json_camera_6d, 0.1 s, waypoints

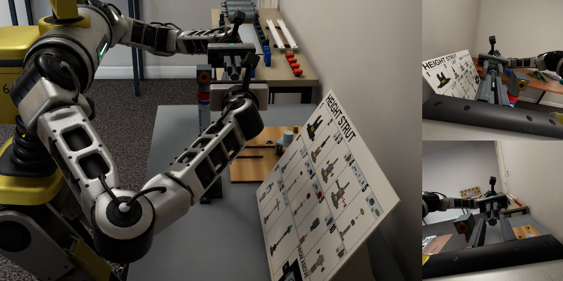R 51 -132 1070, -2 -46 89, 100 -1 2, 30. L 50 -157 1120, 2 46 -89, -100 1 -2, 9. Base. Camera 669, 0 -89 -46
{"right": {"position": [0.051, -0.132, 1.070], "rotation": [-0.004, -0.887, -0.462, 1.000, -0.013, 0.016], "gripper": 0.030}, "left": {"position": [0.050, -0.157, 1.120], "rotation": [-0.003, -0.886, -0.463, -1.000, 0.011, -0.016], "gripper": 0.009}, "base": [0.000, 0.000, 0.000]}

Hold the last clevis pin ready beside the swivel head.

{"right": {"position": [0.051, -0.132, 1.070], "rotation": [-0.002, -0.887, -0.462, 1.000, -0.010, 0.014], "gripper": 0.000}, "left": {"position": [0.049, -0.158, 1.120], "rotation": [0.004, -0.887, -0.462, -1.000, 0.006, -0.019], "gripper": 0.000}, "base": [-0.001, 0.000, 0.000]}
